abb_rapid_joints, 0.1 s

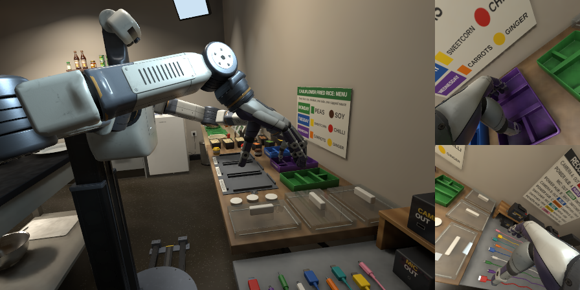R joints 63 97 -49 126 -104 71 -136, 440 -420 231, 0 0 -100, 98 -18 0, 96, tips 15 -12 123, 21 106 124, 4 106 125, -13 107 122, -28 104 102. L joints 67 18 -71 70 36 -70 54, 708 75 40, 0 0 -100, -100 -3 0, 82, tips 15 1 124, 21 -95 125, 4 -95 125, -13 -96 121, -27 -93 108. Torso joints 688. Base. Camera 288 -864 400, 9 96 -27, 99 -11 -7
T_ROB_R: MoveAbsJ [62.8,96.7,-49.3,126.1,-104.4,71.2,-136.2], vmax, fine, tool0;
T_ROB_R: g_MoveTo 96.0;
T_ROB_R: Set_thumb [14.9,-12.0,123.1];
T_ROB_R: Set_index [21.1,105.6,124.2];
T_ROB_R: Set_middle [4.0,106.3,125.3];
T_ROB_R: Set_ring [-12.5,106.7,121.6];
T_ROB_R: Set_little [-28.1,104.4,102.2];
T_ROB_L: MoveAbsJ [67.0,17.9,-70.7,70.5,36.1,-70.1,54.5], vmax, fine, tool0;
T_ROB_L: g_MoveTo 81.8;
T_ROB_L: Set_thumb [15.3,1.4,124.3];
T_ROB_L: Set_index [20.9,-95.3,125.4];
T_ROB_L: Set_middle [4.0,-95.4,125.4];
T_ROB_L: Set_ring [-12.5,-95.9,121.5];
T_ROB_L: Set_little [-27.1,-93.0,107.7];
Set_torso [688.0];
Set_base [0.0,0.0,0.0];

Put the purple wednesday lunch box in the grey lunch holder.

T_ROB_L: MoveAbsJ [65.9,17.7,-70.9,69.6,35.2,-68.7,54.6], vmax, fine, tool0;
T_ROB_L: g_MoveTo 82.0;
T_ROB_L: Set_thumb [15.2,1.5,124.2];
T_ROB_L: Set_index [20.9,-95.2,125.8];
T_ROB_L: Set_middle [4.0,-95.1,125.2];
T_ROB_L: Set_ring [-12.6,-95.5,121.5];
T_ROB_L: Set_little [-27.8,-96.5,106.1];
